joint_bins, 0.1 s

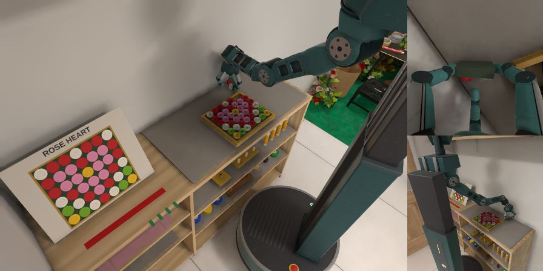R joints 30 39 45 -36 -55 -118, 536 -332 799, 5 -5 -100, -21 98 -6, 66, tips 0 -46 152, 40 23 153, -28 16 150. Torso joints 699. Base. Camera 129 765 1731, 29 -58 -76, -89 -45 0

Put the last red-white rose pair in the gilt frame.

128 126 142 132 118 120 94 128 127 128 129 129 128 127 129 128 128 128 128 128
